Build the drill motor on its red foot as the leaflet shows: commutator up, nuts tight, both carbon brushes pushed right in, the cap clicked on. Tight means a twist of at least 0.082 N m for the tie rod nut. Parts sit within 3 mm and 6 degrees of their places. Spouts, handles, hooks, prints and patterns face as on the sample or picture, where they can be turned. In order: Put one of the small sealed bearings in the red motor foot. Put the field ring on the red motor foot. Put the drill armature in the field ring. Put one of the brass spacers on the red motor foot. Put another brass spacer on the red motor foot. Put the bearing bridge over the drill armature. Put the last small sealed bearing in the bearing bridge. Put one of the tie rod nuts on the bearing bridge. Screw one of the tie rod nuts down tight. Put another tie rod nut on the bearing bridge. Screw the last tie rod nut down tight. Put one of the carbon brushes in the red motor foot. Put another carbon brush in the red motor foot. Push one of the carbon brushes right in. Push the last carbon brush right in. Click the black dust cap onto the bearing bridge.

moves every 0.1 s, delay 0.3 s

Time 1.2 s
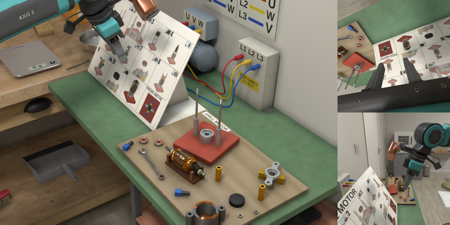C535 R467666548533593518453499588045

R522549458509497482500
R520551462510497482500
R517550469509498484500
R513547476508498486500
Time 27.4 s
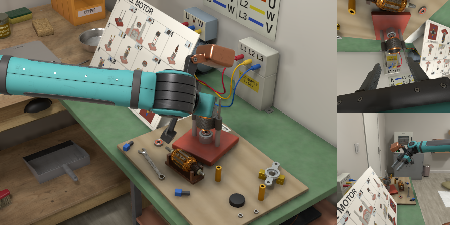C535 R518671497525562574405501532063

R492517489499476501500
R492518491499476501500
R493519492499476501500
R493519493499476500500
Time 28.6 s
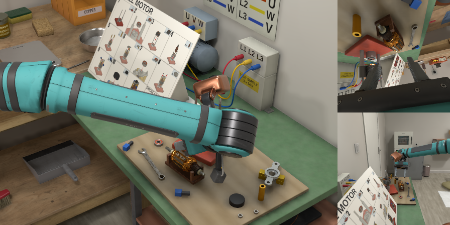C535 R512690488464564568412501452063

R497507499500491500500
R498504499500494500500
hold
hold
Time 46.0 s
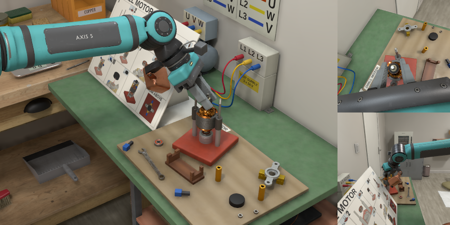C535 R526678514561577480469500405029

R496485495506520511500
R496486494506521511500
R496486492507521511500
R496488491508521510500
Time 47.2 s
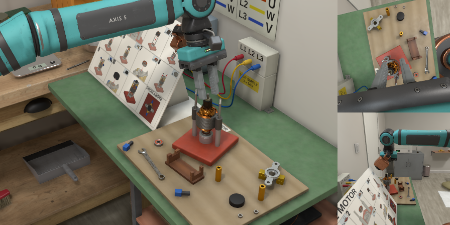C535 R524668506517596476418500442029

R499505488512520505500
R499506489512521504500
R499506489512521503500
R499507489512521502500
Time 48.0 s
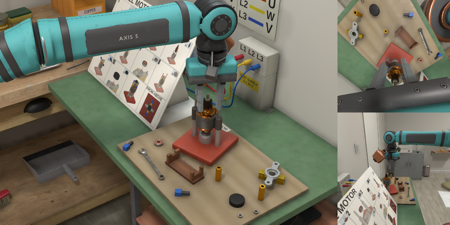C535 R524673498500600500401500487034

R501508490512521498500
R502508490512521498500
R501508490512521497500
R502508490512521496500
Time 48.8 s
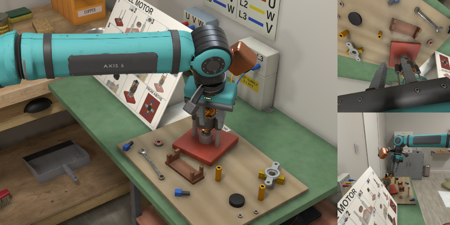C535 R525679491510596527406500535034

R503509491510521492500
R503510491510521492500
R504510491509521491500
R504511491508521490500
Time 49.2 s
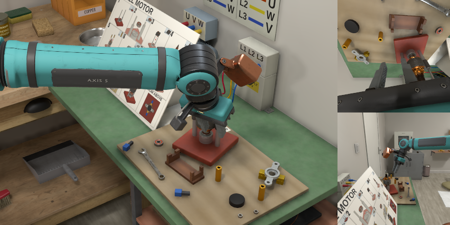C535 R527682489524590536417500556034

R503511492508521490500
R503511492507521489500
R503511492507520489500
R503511493506520488500
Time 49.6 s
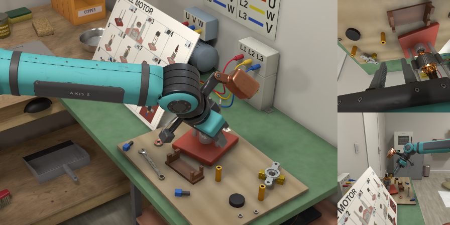C535 R528686486542583537433500575034

R503512493506520488500
R503512494505521488500
R503512494504521489500
R502510495503518489500
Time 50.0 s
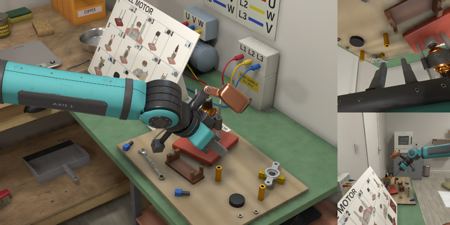C535 R530690483560574532453500588034

R501508497502515491500
R500506498501511493500
R500503499501508495500
hold
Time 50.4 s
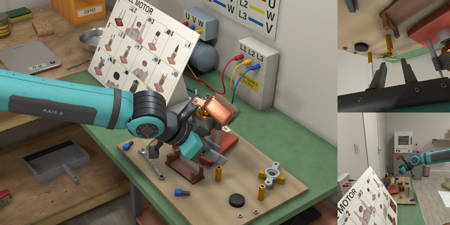C535 R531694481575564520474500597034

hold
hold
hold
hold
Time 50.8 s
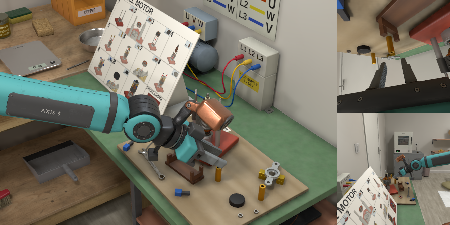C535 R531696481580559513483500599034

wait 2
R499506500
R499513500
R499521500
R499524500
R499522500
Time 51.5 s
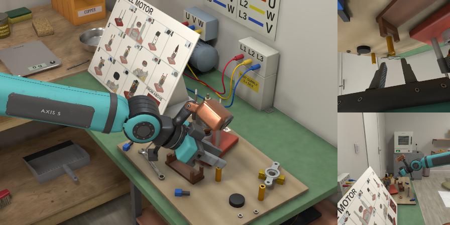C535 R531697481580559513483500599034

R499517500
R499510500
hold
hold
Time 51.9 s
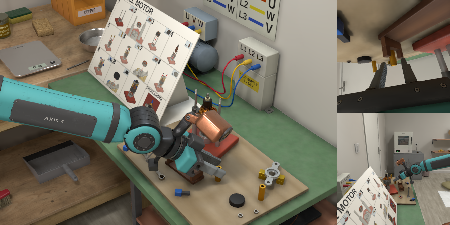C535 R531705481580559513483500599034

hold
R499499500500500500466
hold
hold
hold
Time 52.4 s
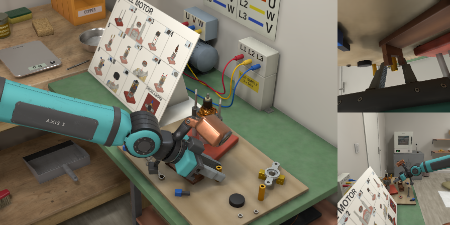C535 R531707481580559513483500599034

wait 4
R499490500
R499479501
R497463507500501500500
R494452514500503500500
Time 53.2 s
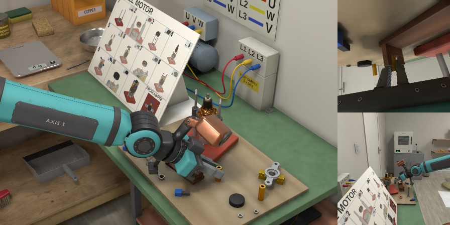C535 R531707481580559513483500599013

R491446525500504500500
R488444534500504499500
R486446541500504499500
R484449546500504499500
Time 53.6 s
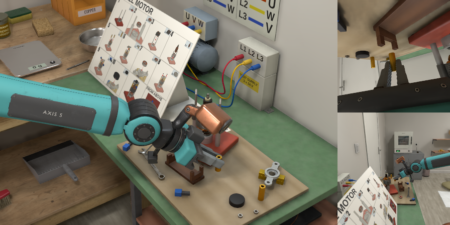C535 R531697483579559513484500599013

R483452549500504500500
R483455551500503500500
R484459548500503500500
R485465545500503500500
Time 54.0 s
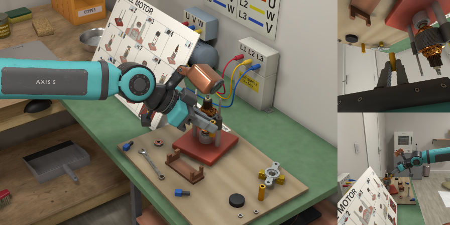C535 R526680495580559508489501599013

R487474538
R489483531501502500500
R492494521
R495503512
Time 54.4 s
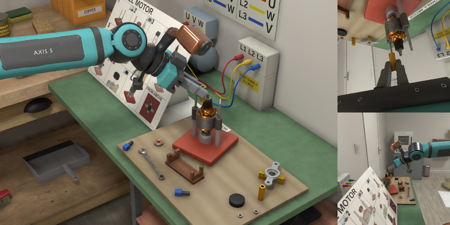C535 R521666511580559505494501600013

R497506505
hold
hold
hold
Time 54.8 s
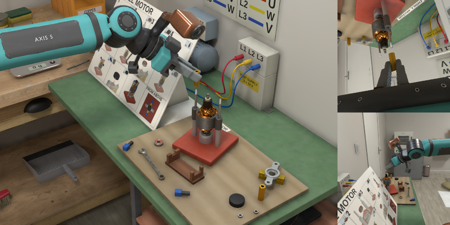C535 R518663520581559503495500600013

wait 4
R500500499
R500502499
R500505499
R499506500
R499506500
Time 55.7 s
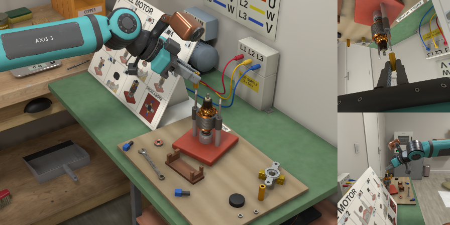C535 R518664521580559504495500600013

R499506500
R499506499
R499506499
R499506499
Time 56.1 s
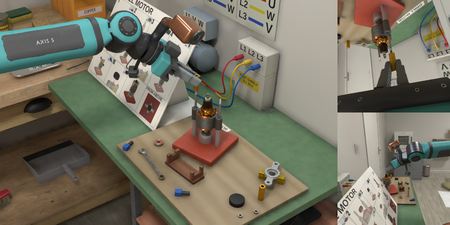C535 R518666521580559504495500600013

R499506500
R499505500
hold
hold
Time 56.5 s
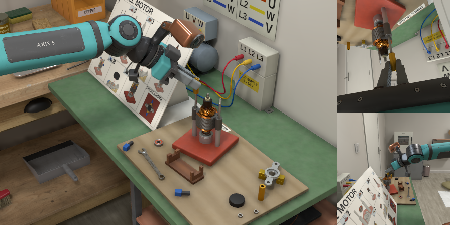C535 R518668521581559504495500600013

hold
R499506499
R499513499
R499520499
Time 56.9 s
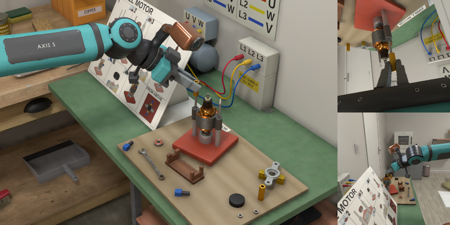C535 R518670521580559504495500600013

R499522499
R499520500
R499516500
R499509500
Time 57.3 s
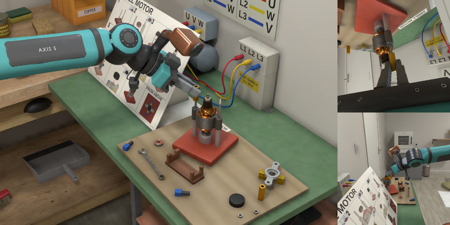C535 R518675521581559504495500600013

hold
hold
R499499500
hold
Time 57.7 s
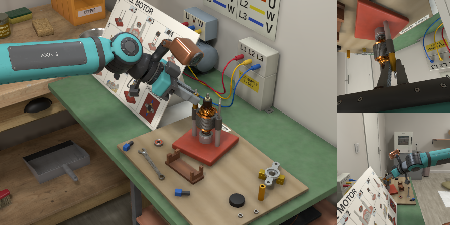C535 R518680521581559504495500600013

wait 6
R499499500500500500510
R499499500500500500508
hold
hold
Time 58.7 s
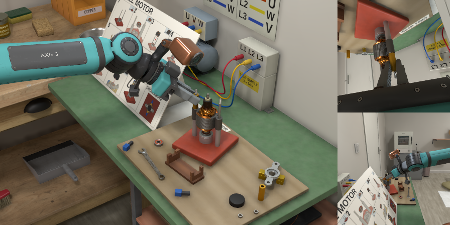C535 R518680521581559504495500600016

hold
hold
hold
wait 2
R494493499
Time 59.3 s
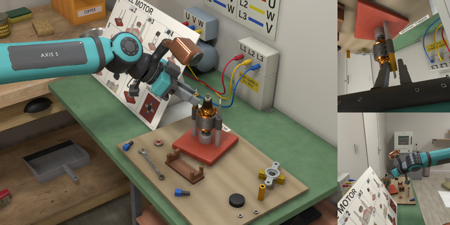C535 R518680521580559504495500600021

R489486498
R487475498
R490469498500498499500
R497469495
R505476489500497500500
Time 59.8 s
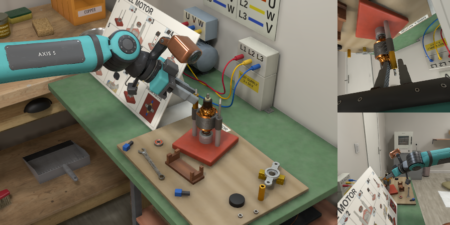C535 R516677521580559504495500600021

R516485476500497500500
R525493464500496500514
R532500453500495499500
R536504447500494499500
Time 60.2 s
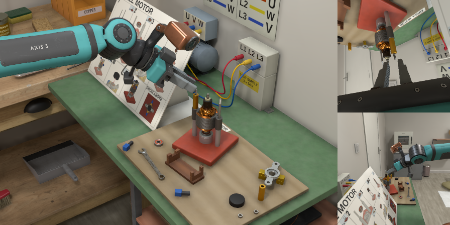C535 R516668519581559506493500600021

R538507444500494498500
R539509443500494498500
R538512443500494498500
R538514444500494499500
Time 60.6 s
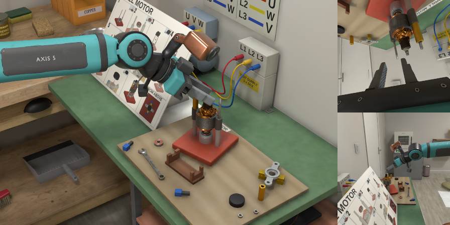C535 R527669504580559511487500599035

R537519445500494499500
R536522447500495499500
R534530451500495499500
R530535456500495499500
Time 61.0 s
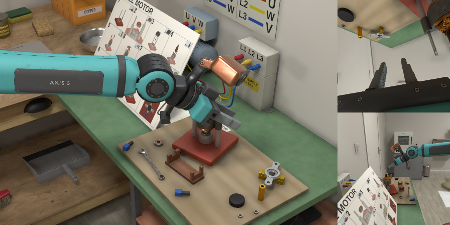C535 R540673485580558517479500598035

R523540466499495499500
R515539476499495499500
R508533487
R503526494500497499500
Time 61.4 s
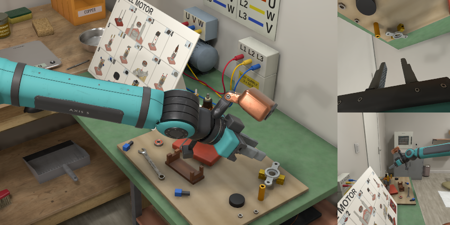C535 R552684469579557522473500596035

R501514498
hold
R499501500
hold
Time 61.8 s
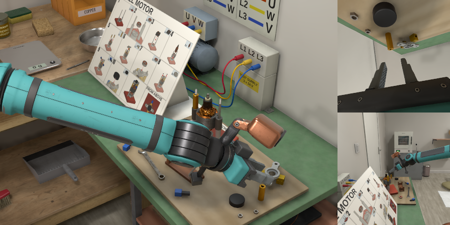C535 R555695465578557525469501595035

hold
hold
hold
hold
R499498502
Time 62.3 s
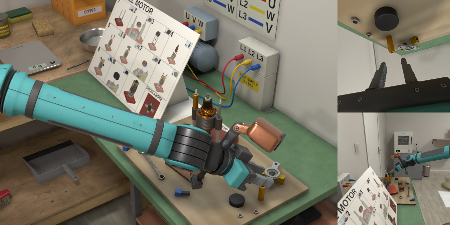C535 R555696464578557526469501595035

hold
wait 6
R498505500
R498513500
R498521500
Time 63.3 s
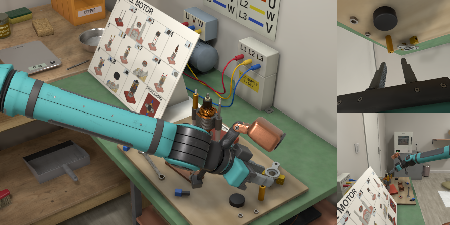C535 R555696465578557526469501595035

R499524500
R499522500
R499516500
R498509500
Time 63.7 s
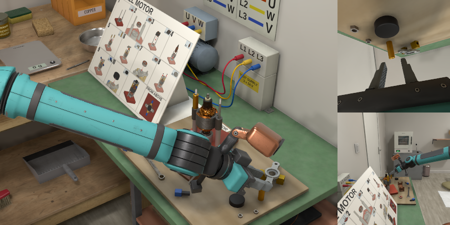C535 R555701465578557526468500595035

hold
hold
hold
R499498500500500500466
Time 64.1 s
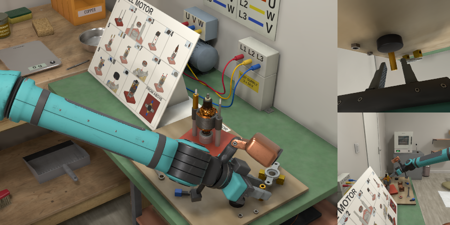C535 R555706465578557526469500595035

hold
hold
R499499500
hold
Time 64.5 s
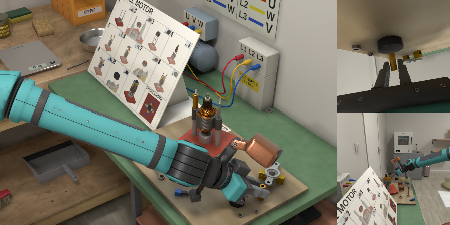C535 R555706465578557526469500595013

hold
R499491501
R498482502500498500500
R496468507500494500500
R492458514500490500500
R488451525500487500500
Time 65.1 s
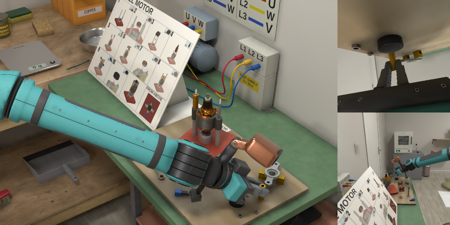C535 R555705465578557526469500595012

R483449534500485500500
R479450541500483500500
R477452545500483499500
R476456548501483500500
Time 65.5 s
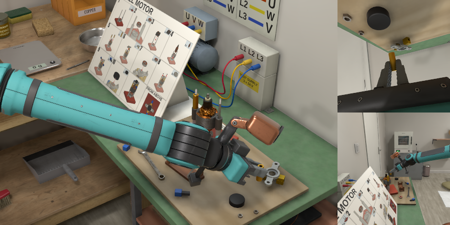C535 R553692470575557534458501591012

R475458550501483500500
R474460550501483500500
R474462550500483500500
R475467547500484500500
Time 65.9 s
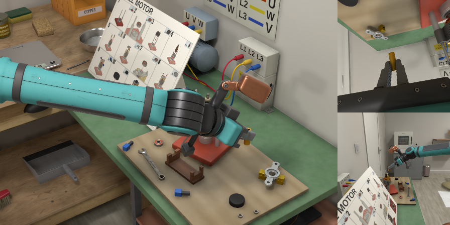C535 R545677485567557547442501581012

R478473543501486500500
R481480536501488500500
R485488529501491500500
R489497520501494500500
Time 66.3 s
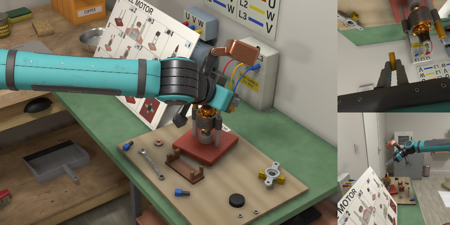C535 R537665501557557559428501569012

R493504511501496500500
R496506505
hold
hold
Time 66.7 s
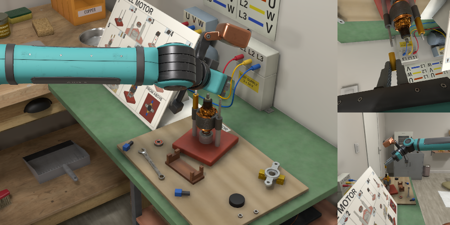C535 R532662510551557565421500562012

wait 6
R499500500
R499502499
R499503499
R499504499
